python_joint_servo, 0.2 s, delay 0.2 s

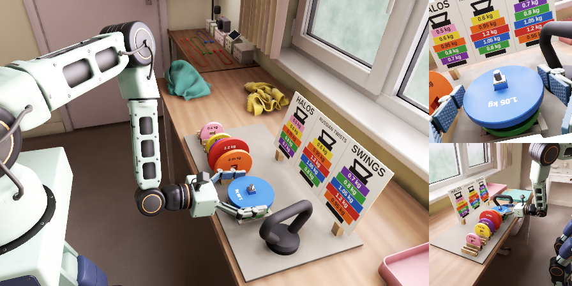R joints -53 84 -14 120 -137 85 27, 523 156 827, 98 4 -19, 4 -100 0, 126. Torso joints 427. Base. Camera 251 -375 1421, 23 77 -59, 96 -28 2
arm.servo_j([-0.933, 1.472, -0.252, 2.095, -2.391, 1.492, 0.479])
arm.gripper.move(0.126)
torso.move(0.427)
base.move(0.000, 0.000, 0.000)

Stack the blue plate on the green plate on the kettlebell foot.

arm.servo_j([-0.925, 1.533, -0.241, 2.033, -2.379, 1.493, 0.474])
arm.gripper.move(0.138)
